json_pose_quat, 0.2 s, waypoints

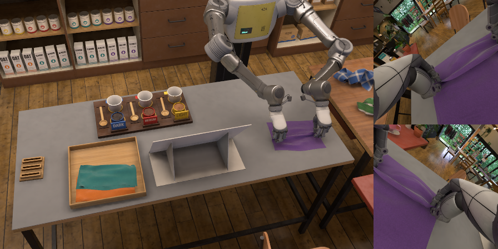R 774 -99 836, 6 0 -100, 100 -7 6, 0, tips 17 42 132, 25 59 134, 6 57 134, -11 44 63. L 796 103 837, 6 0 -100, -99 10 -6, 0, tips 17 -41 132, 25 -57 135, 7 -57 134, -11 -44 63. Base. Camera 1786 -899 2231, -64 21 -74, 27 96 3
{"right": {"position": [0.774, -0.099, 0.836], "rotation": [0.021, 0.730, 0.683, 0.021], "gripper": 0.000, "thumb": [0.017, 0.042, 0.132], "index": [0.025, 0.059, 0.134], "middle": [0.006, 0.057, 0.134], "ring": [-0.011, 0.044, 0.063]}, "left": {"position": [0.796, 0.103, 0.837], "rotation": [0.022, -0.672, 0.740, -0.021], "gripper": 0.000, "thumb": [0.017, -0.041, 0.132], "index": [0.025, -0.057, 0.135], "middle": [0.007, -0.057, 0.134], "ring": [-0.011, -0.044, 0.063]}, "base": [0.000, 0.000, 0.000]}

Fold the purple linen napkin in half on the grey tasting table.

{"right": {"position": [0.771, -0.099, 0.836], "rotation": [0.026, 0.729, 0.683, 0.022], "thumb": [0.016, 0.041, 0.133], "index": [0.024, 0.055, 0.133], "middle": [0.006, 0.054, 0.133], "ring": [-0.011, 0.045, 0.061]}, "left": {"position": [0.792, 0.104, 0.836], "rotation": [0.025, -0.671, 0.740, -0.025], "gripper": 0.001, "thumb": [0.016, -0.038, 0.133], "index": [0.025, -0.056, 0.135], "middle": [0.007, -0.056, 0.134], "ring": [-0.011, -0.045, 0.062]}}
